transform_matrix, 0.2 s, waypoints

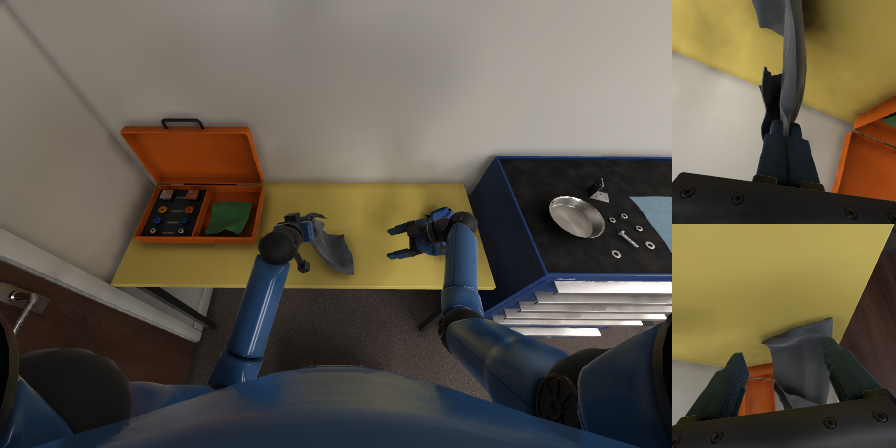R 535 -184 88, 9 75 -66, -99 12 0, 79. L 539 88 211, 73 -16 -66, 1 97 -23, 6. Base. Head 0 57. Camera 100 0 887, 54 0 -84, 0 -100 0
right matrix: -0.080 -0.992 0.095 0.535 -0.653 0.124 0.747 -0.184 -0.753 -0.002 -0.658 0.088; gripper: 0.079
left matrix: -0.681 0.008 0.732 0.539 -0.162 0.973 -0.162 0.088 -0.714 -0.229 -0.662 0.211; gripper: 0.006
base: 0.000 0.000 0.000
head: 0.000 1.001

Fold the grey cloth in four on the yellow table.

left matrix: -0.680 0.000 0.733 0.539 -0.192 0.965 -0.178 0.105 -0.707 -0.262 -0.656 0.197; gripper: 0.003
